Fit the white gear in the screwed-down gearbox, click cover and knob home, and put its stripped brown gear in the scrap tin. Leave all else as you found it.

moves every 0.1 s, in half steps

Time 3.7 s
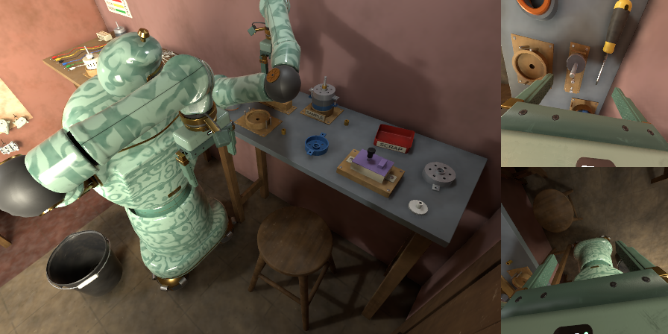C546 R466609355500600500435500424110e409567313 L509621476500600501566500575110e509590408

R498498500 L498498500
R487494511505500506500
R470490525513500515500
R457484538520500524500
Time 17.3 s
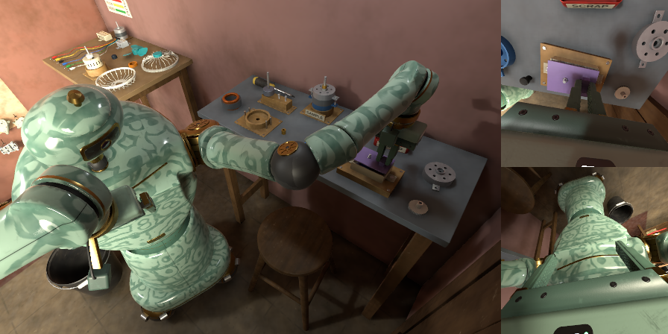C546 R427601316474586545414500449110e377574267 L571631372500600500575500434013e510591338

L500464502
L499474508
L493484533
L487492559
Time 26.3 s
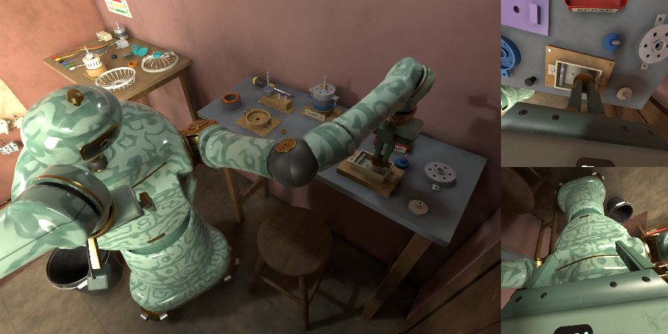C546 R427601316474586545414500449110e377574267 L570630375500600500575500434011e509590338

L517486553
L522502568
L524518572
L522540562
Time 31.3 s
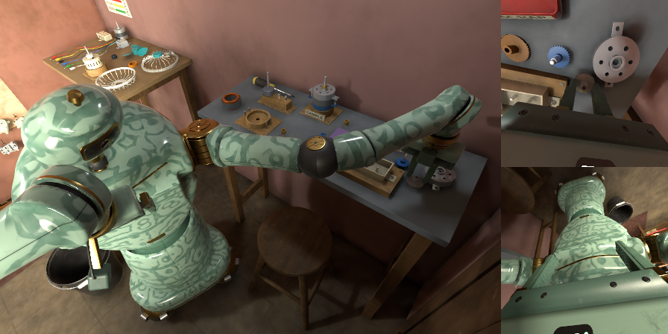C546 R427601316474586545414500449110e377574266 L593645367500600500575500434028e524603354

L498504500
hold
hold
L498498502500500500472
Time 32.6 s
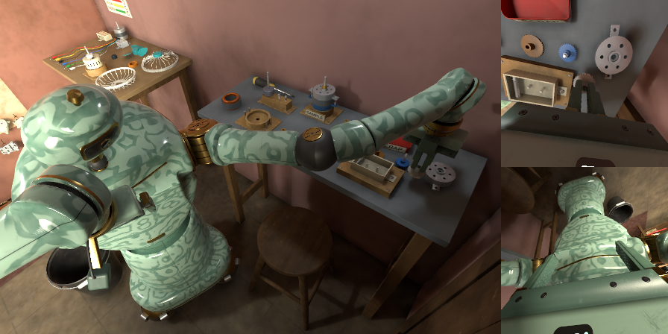C546 R427601316474586545414500449110e377574267 L591634367500600499575499434011e522597353

L433472518
L423482519
L424494521
L431502518
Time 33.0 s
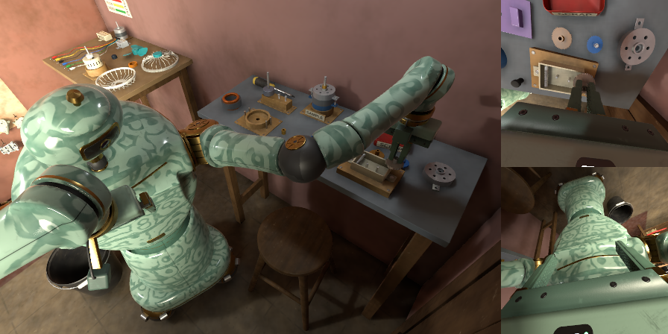C546 R427601316474586545414500449110e377574267 L576630372501600499575499434011e513592341

L451510512
L477516508
L492516505
hold
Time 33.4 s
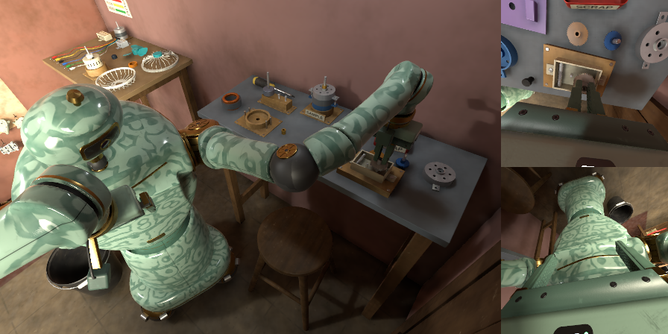C546 R427601316474586545414500449110e377574267 L570633373500600500575500434011e509593337

L498500500
hold
hold
L500500500
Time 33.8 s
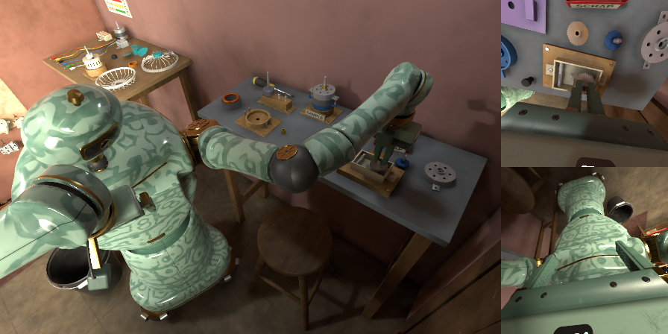C546 R427601316474586545414500449110e377574267 L570633373500600500575500434011e509593337

L498502500
L498504500
L500508500
L500510502
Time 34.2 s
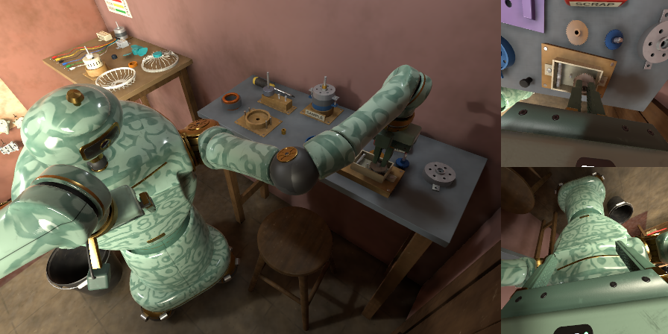C546 R427601316474586545414500449110e377574266 L570634373500600500575500434011e509594337

L498510502
L498512502
L500516502
L500522502
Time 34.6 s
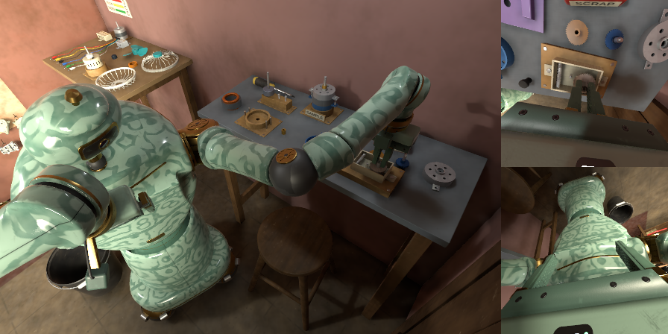C546 R427601316474586545414500449110e377574267 L569635373501600500575499434011e509595336

L502502502500500500500
L502498504
hold
hold
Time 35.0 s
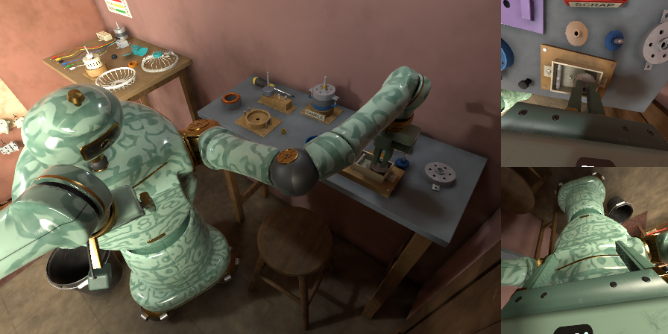C546 R427601316474586545414500449110e377574267 L570635373501600500575499434011e509595336

L498498500
L500500500500500502500
L498498502498500504500
L498498504489500511500
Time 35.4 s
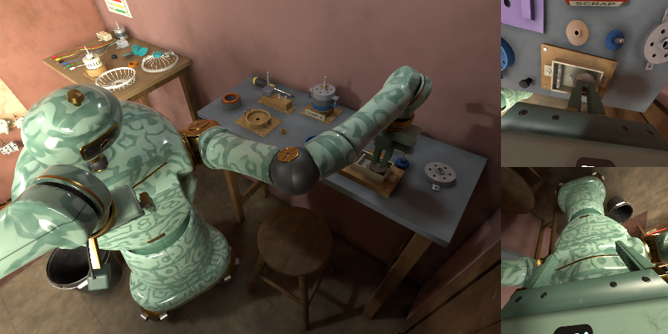C546 R427601316474586545414500449110e377574267 L570635373499600499575500434011e510594337

L500498502479500516500
L500498502485500511500
L500498502494500505500
hold
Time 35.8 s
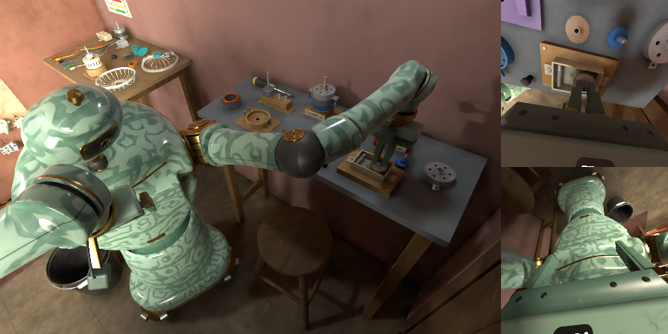C546 R427601316474586545414500449110e377574266 L570635373491599490575500434011e513589343

hold
hold
L498500500
L498502500
L498504500
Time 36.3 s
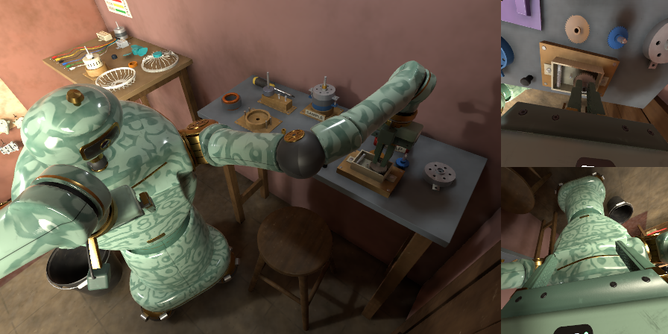C546 R427601316474586545414500449110e377574267 L570635373492599490575500434011e513590343

L498506500
hold
L498504500
hold
L500504500
hold
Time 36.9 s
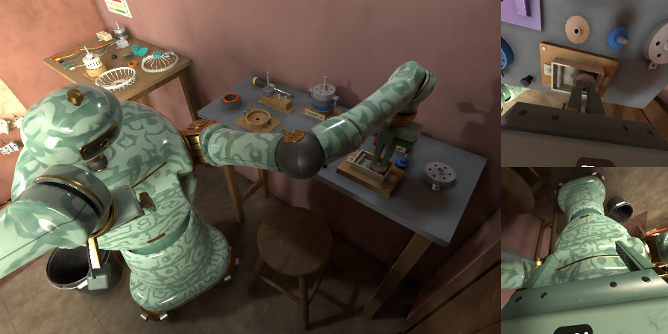C546 R427601316474586545414500449110e377574266 L570635374492599490575500434011e513590343

hold
L498506500
hold
L500504498
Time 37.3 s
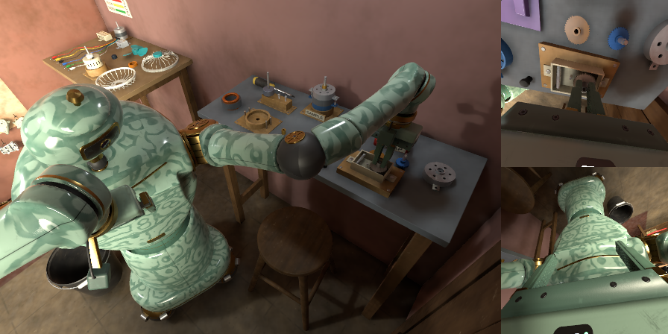C546 R427601316474586545414500449110e377574266 L570636374491599490575500434011e513590343

hold
L500500500
L500502500
L500504500
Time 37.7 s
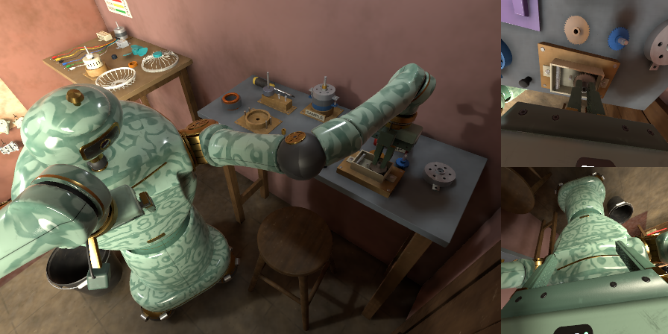C546 R427601316474586545414500449110e377574267 L570637374491599490575500434011e513591343

L500504500
L500504500500500500500
L500504502
L498504502
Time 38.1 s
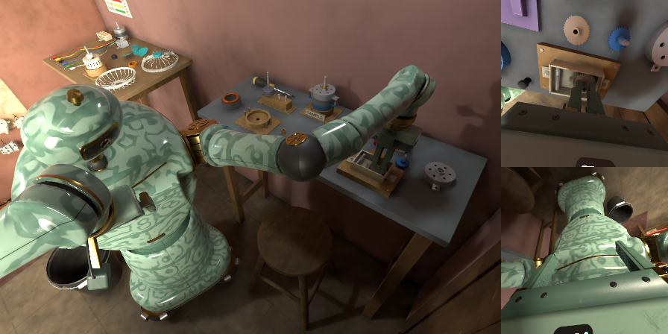C546 R427601316474586545414500449110e377574267 L570638374491599490575500434011e513591343

L498504502502500500500
L498504502
L500504500
L500504500
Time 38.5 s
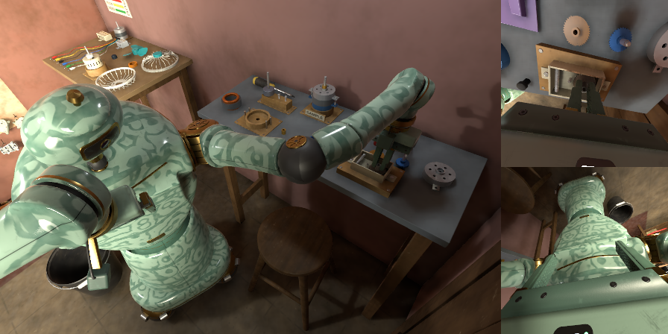C546 R427601316474586545414500449110e377574267 L570639374491599491575501434011e513593342

L498504502
L498504502
L500504500
L500506500
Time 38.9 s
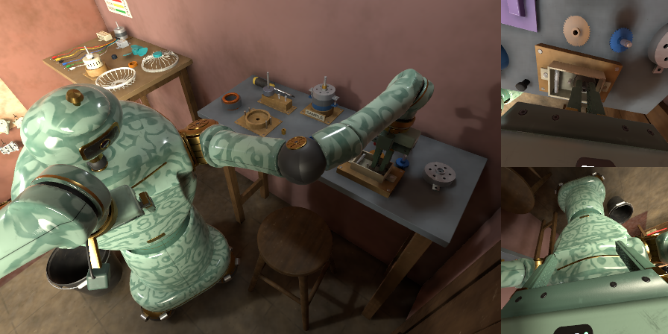C546 R427601316474586545414500449110e377574267 L570640374491599491575501434011e514593342

hold
L500506500498500500500
hold
hold
hold
L500504500
L500500500500500500500
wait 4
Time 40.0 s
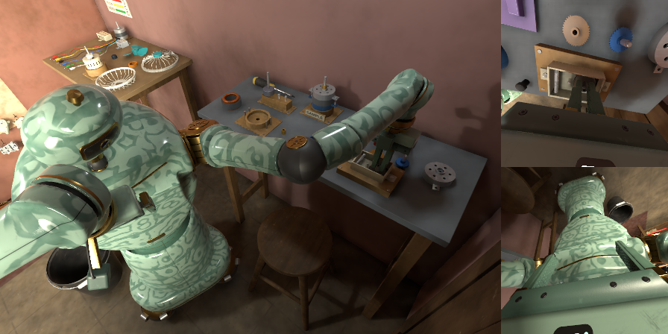C546 R427601316474586545414500449110e377574267 L570640374491599491575500433011e514593342

L500500502500500500511
hold
hold
hold
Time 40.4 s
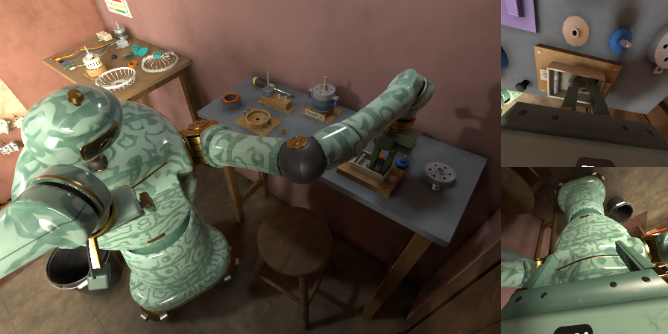C546 R427601316474586545414500449110e377574266 L570640374491599491575501433022e514593342

L498490500
L500468502
L508454505
L527460516504500498500
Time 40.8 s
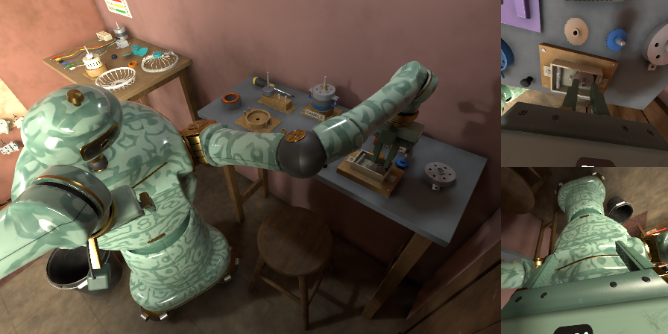C546 R427601316474586545414500449110e377574267 L571635374491599491575500433022e514589344

L548476522507500493500
L563490529509500491500
L569500532509498489500
L563506531509498489500
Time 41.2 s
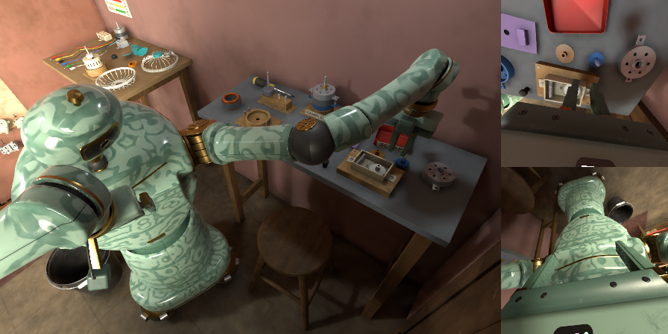C546 R427601316474586545414500449110e377574266 L583631379496600497575501434022e521591354

L550510524505500492500
L527512514
L510512505
hold
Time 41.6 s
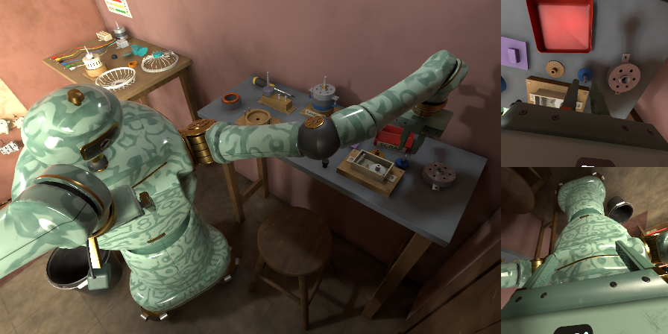C546 R427601316474586545414500449110e377574266 L590634383500600499575500434022e524595360

hold
hold
L500522502502500500500
L500542500
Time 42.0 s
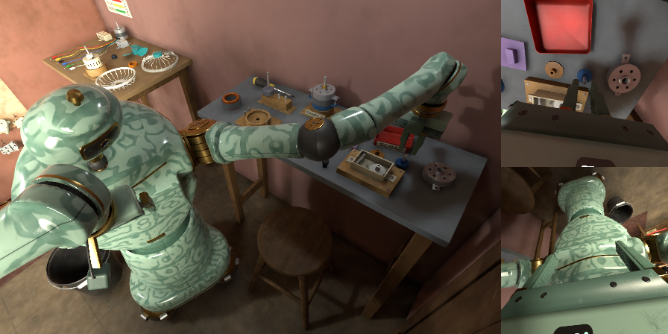C546 R427601316474586545414500449110e377574267 L591636383500600500575500434022e525596359

L500538500
L498518502
L498504502
hold
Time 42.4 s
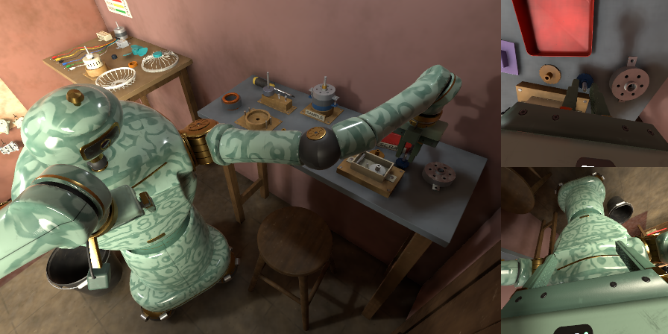C546 R427601316474586545414500449110e377574267 L591641383500600500575500434022e525600357

hold
L498498500500500500478
L498498500
hold
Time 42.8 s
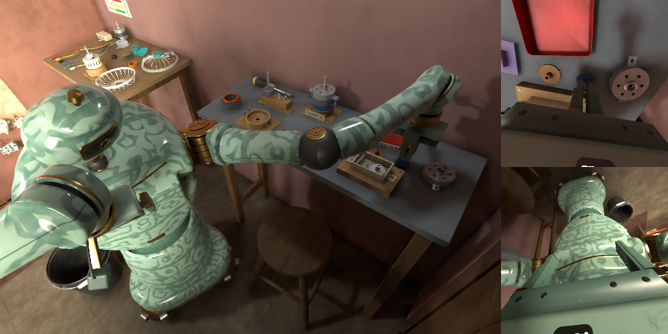C546 R427601316474586545414500449110e377574267 L591641382500600500575500434007e525600357

hold
L498496502
L490478501
L482458498
L469444495
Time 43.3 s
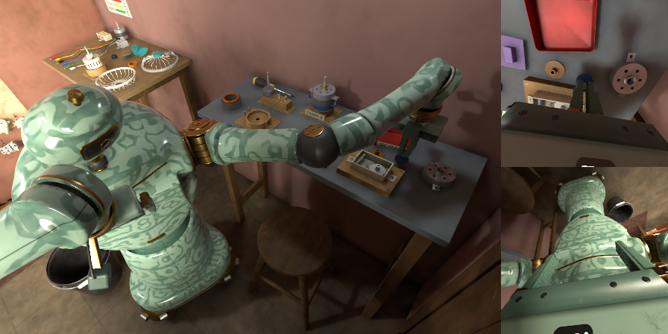C546 R427601316474586545414500449110e377574267 L588636382500600500575500434007e523597356

L457440494
L447446491
L439458489
L431476490
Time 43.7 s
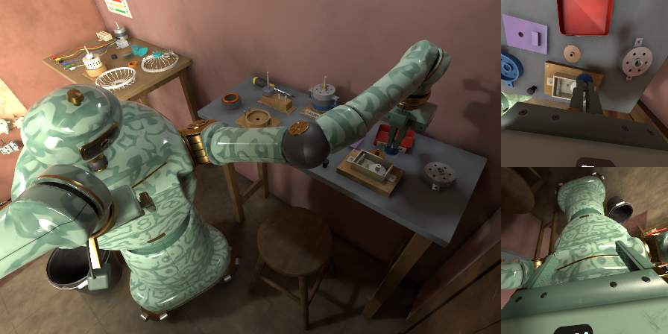C546 R427601316474586545414500449110e377574267 L576625380501600500575499434007e516589348

L429492490
L439504489
L453516492
L474528496
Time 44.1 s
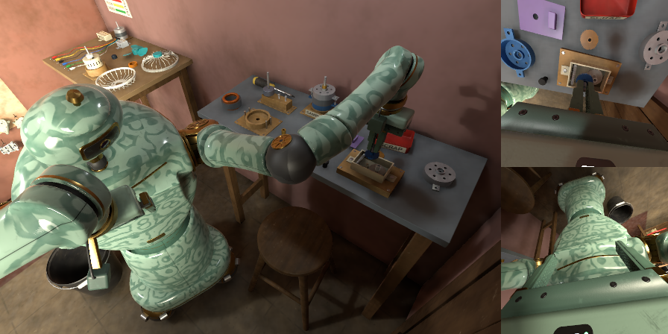C546 R427601316474586545414500449110e377574267 L565627378501600500575500434007e508587338

L490534499
L498524502
hold
hold
hold
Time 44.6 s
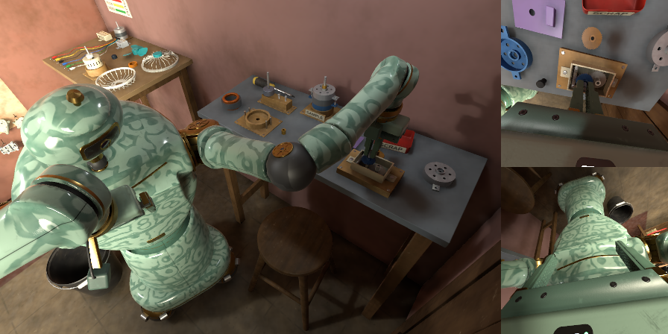C546 R427601316474586545414500449110e377574267 L564631378500600500575500434007e508591336

hold
L500500500
L498502500
L498506500
L500510500
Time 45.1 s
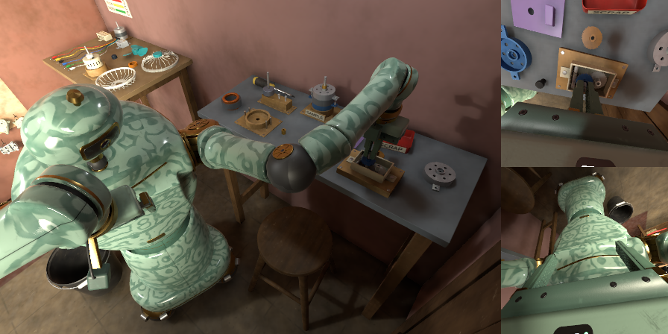C546 R427601316474586545414500449110e377574266 L564633378500600501575500434007e508591336

L500510500
L498510500
L498510500
L500510502
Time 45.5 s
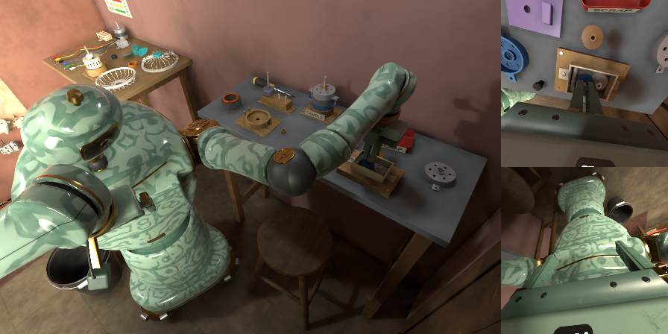C546 R427601316474586545414500449110e377574267 L564635378500600500575500434007e508593335

L500506502
hold
hold
L500500500
hold
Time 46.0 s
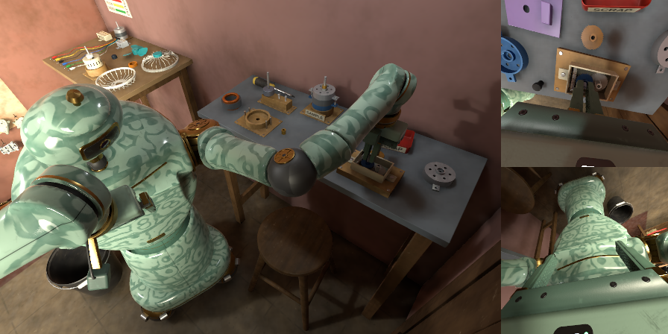C546 R427601316474586545414500449110e377574266 L564635378500600500575500434007e508594335

hold
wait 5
L500500500500500500515
hold
hold
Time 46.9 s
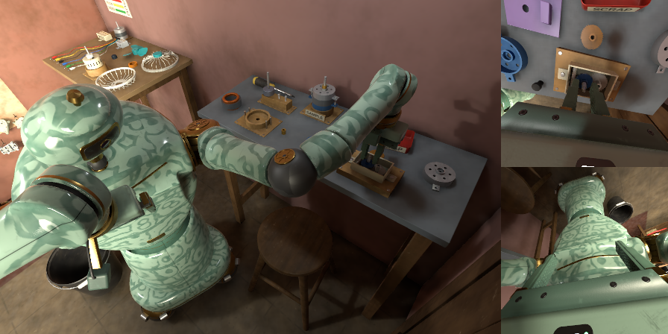C546 R427601316474586545414500449110e377574266 L565636378500600501575501434022e508594335

L498498502
hold
L498486502
L498468504498500500508
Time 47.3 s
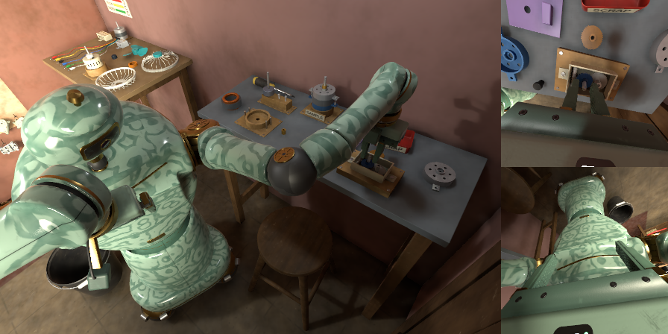C546 R427601316474586545414500449110e377574266 L564634378500600500575500434024e508593336

L497460514
L498466526
L498486548
L498506572
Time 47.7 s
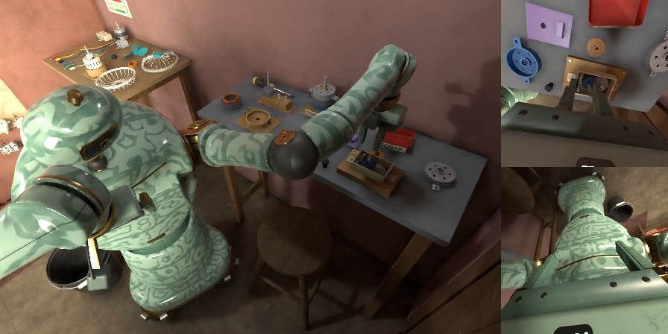C546 R427601316474586545414500449110e377574266 L564628386500600500575500434030e509587340

L498524589
L497534597
L498538589
L498536570
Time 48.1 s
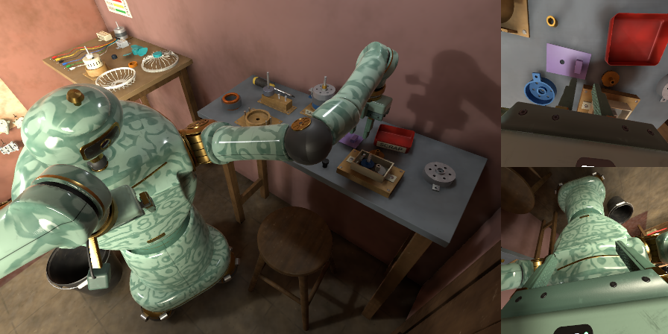C546 R427601316474586545414500449110e377574266 L564636405500600499575500434030e517588350

L498530548
L498520524
L499510508
hold
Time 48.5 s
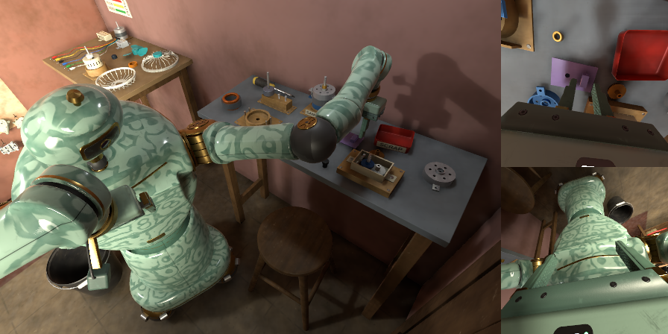C546 R427601316474586545414500449110e377574266 L564640410500600500575500434030e520591354

hold
L498502502
L498514502
L500524500
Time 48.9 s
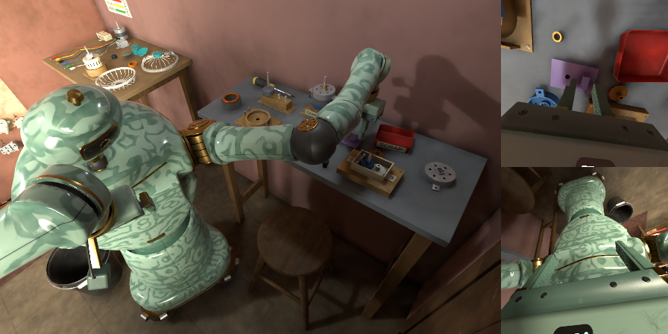C546 R427601316474586545414500449110e377574267 L564642410500600500575500434030e521592354

L500522500
L500514500
hold
hold
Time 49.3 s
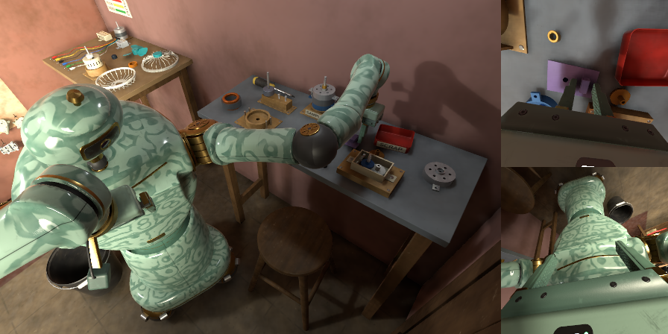C546 R427601316474586545414500449110e377574267 L564645410500600500575500434030e521594353

L498498502502500500470
hold
hold
hold
L500496498
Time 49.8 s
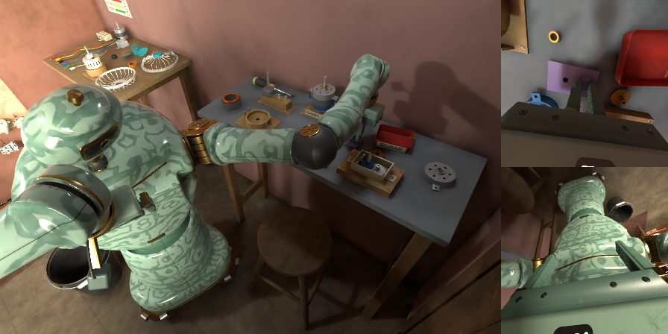C546 R427601316474586545414500449110e377574266 L564645410500600501575501434013e521595353

L501478492
L502458482
L505444461
L511438443
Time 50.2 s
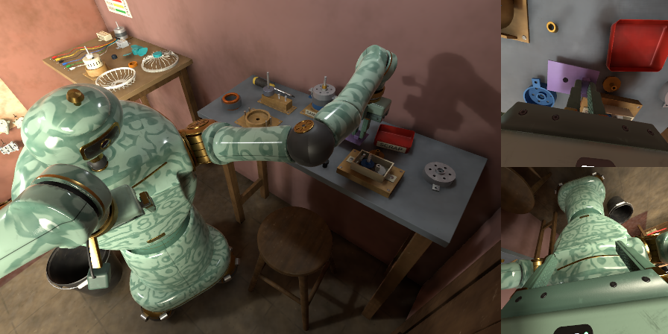C546 R427601316474586545414500449110e377574267 L565637405500600501575500434013e519590351

L514440427
L516446414
L518456410
L518468410
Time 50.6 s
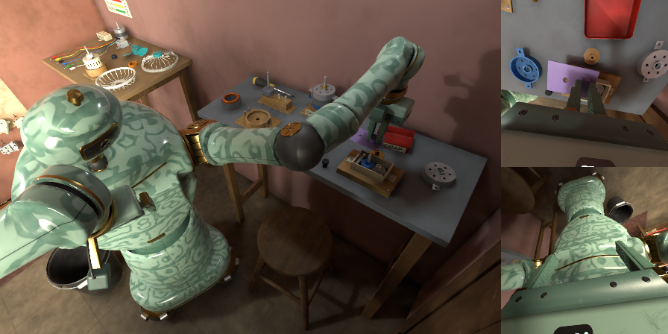C546 R427601316474586545414500449110e377574267 L569625385500600501575501434013e512586345

L515484420
L512498435
L506510459
L502516482498502498500
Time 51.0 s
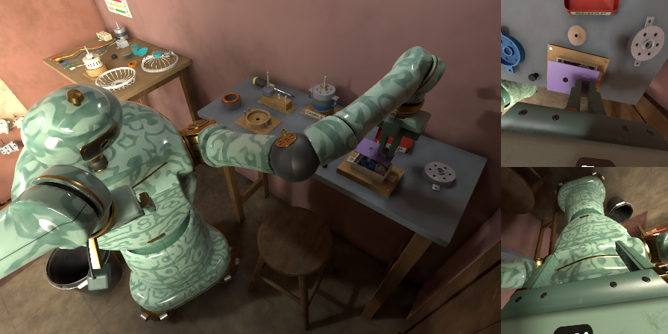C546 R427601316474586545414500449110e377574267 L571626372500600501575501434013e510588340

L500510496
L500502500
hold
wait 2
L498500502
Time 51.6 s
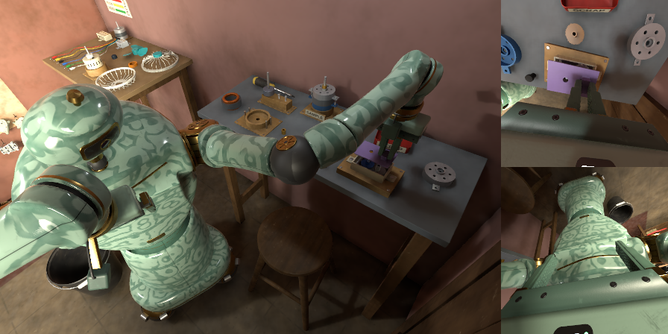C546 R427601316474586545414500449110e377574267 L571627372500600500575500433013e510589339

L498504500
L498506500
L500508500
L500510502
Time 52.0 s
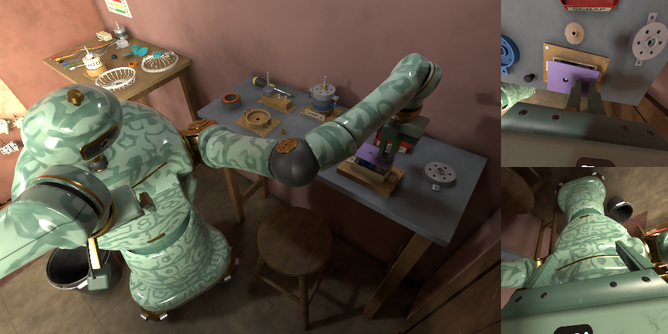C546 R427601316474586545414500449110e377574266 L571628372500600500574500433013e510590339

L498510502
L498510502
L498510500
L500510500
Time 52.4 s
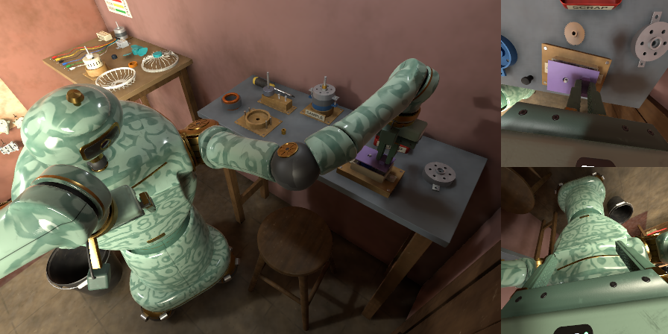C546 R427601316474586545414500449110e377574266 L571631372500600500575500433013e510592338

L500510500
L498510502
L498510502
L500510500
